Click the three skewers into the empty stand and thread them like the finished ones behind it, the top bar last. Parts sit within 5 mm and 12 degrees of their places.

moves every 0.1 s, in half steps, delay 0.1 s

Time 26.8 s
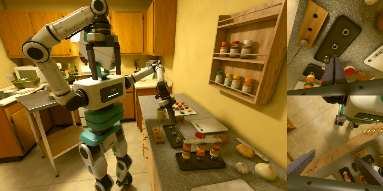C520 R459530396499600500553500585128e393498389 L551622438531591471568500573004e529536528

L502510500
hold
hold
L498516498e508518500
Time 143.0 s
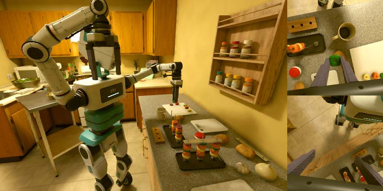C520 R459530396499600500553500585128e393498389 L558597478500600501490499600034e528541542

L481500400498498500500
L481500402498498500500
L481500402498498500500
L481500404
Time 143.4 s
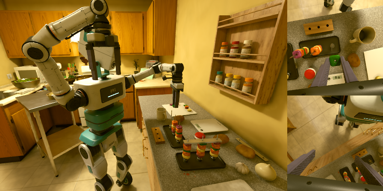C520 R459530396499600500553500585128e393498389 L553597455500600501489499599034e530539523

L485502420e493492426
L488506440
L494504468498498498500
hold
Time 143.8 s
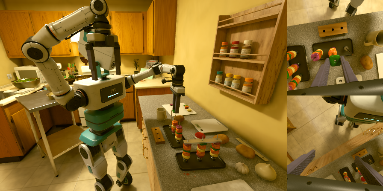C520 R459530396499600500553500585128e393498389 L550598439500600501488499599034e529538510

L502500502
hold
hold
hold
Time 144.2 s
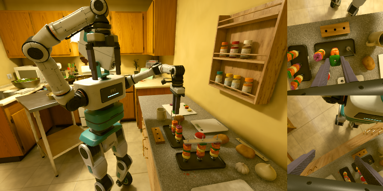C520 R459530396499600500553500585128e393498389 L550598439500600500487500599034e529538511

L500510500500502502500
L500522500
L502528500
L502530500
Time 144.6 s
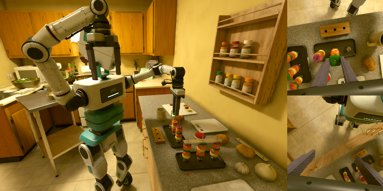C520 R459530396499600500553500585128e393498389 L550602439499600500488500599034e530540511

L500540500
L500548500
L500546500
L500536500
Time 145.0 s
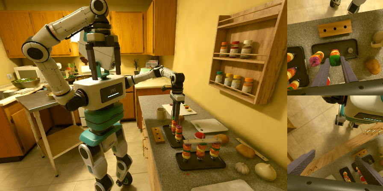C520 R459530396499600500553500585128e393498389 L550612439500600500488500599034e531544511

L500518500
hold
hold
L500500500500500500512
hold
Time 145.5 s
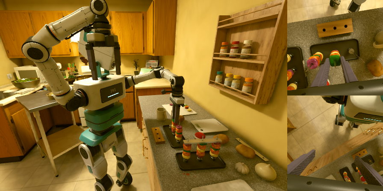C520 R459530396499600500553500585128e393498389 L550614439500600500488500599034e532545512

hold
hold
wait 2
L500468500
L502438504500500500506
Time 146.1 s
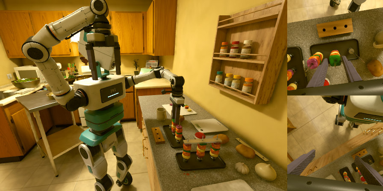C520 R459530396499600500553500585128e393498389 L550613439500600500488500599046e532544512

L516432526500496500500
L532444554500492500500e496476540
L547466576500488500500e500486558
L553488586500486500500e502500564
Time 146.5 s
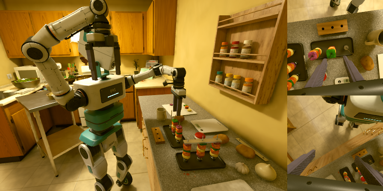C520 R459530396499600500553500585128e393498389 L555600447500600500484500599052e531539520

L555498590500484500500e502508564
L555500590500484500500e500508560
L555500590502486500500
L557500590502486500500
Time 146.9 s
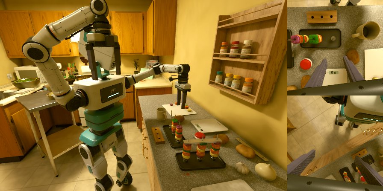C520 R459530396499600500553500585128e393498389 L568599467499600499472500596052e531541533

L557502590500484500500
L555504590500484500500
L555506592502486500500
L555510590502486498500
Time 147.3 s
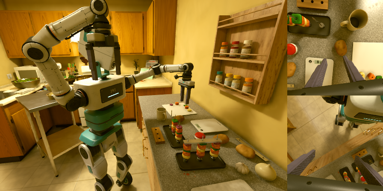C520 R459530396499600500553500585128e393498389 L580600487499600499461500592052e530545543

L555514588502486498500e496510524
L555518588502486500500e498508514
L555524586500484500500
L553534586500484498500
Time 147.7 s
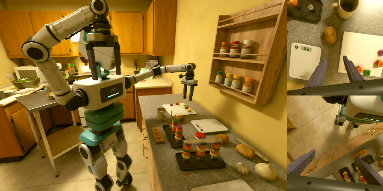C520 R459530396499600500553500585128e393498389 L592603507499600500452500587052e530547546

L551544582500488498500
L547554574502488500500
L540570560502490500500
L532582546502492498500
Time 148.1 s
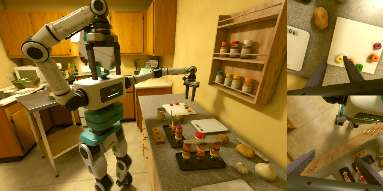C520 R459530396499600500553500585128e393498389 L603614525499600499443500582052e532554544

L522578530
L510562514500498498500
L504534504
L502510500
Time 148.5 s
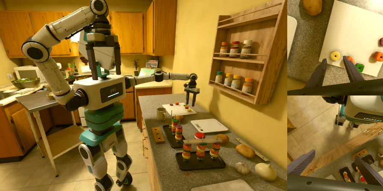C520 R459530396499600500553500585128e393498389 L607629531499600500440500580052e533561543

hold
hold
L498526500
L496552500502498500500
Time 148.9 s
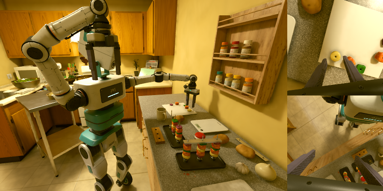C520 R459530396499600500553500585128e393498389 L607630530500600500440500580052e533562544

L496554502
L498540500500500498497
L500522500
L500508500
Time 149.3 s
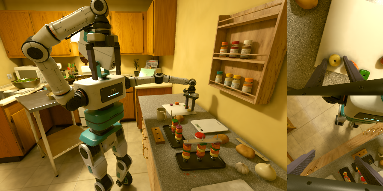C520 R459530396499600500553500585128e393498389 L606641531500600501440500580052e533565545

hold
L500502500
L500500500500500500497
hold
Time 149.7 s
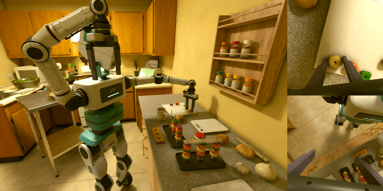C520 R459530396499600500553500585128e393498389 L606641531500600500440500580049e533565545

L500500500500500500497
L500500500
L500500500500500500497
hold
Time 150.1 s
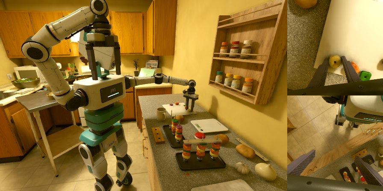C520 R459530396499600500553500585128e393498389 L606641531500600500440500580040e533565545

L500500500500500500497
L500494500
L500470500
L500438498
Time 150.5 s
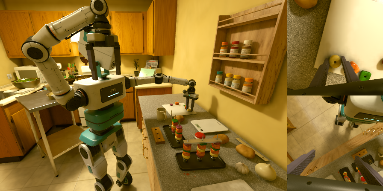C520 R459530396499600500553500585128e393498389 L606640531500600501440500580039e533565545

L496414494
L488402486500502500500
L478402474500506502500e490452504
L468408462500508502500e486452508
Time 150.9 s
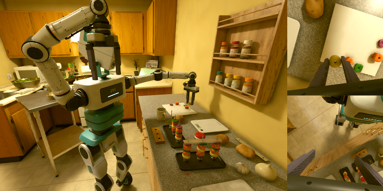C520 R459530396499600500553500585128e393498389 L604618527500600500441500581039e531555547

L458420448500510500500e488460514
L450434440500514500500e486468516
L443448432500516502500
L439460426500516502500
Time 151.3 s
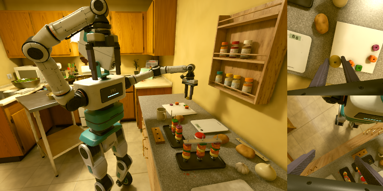C520 R459530396499600500553500585128e393498389 L593603514501600501450500587039e528547550

L437470420500516502500
L435478420500516502500
L435486418498516500500
L435492418498516502500e500484484
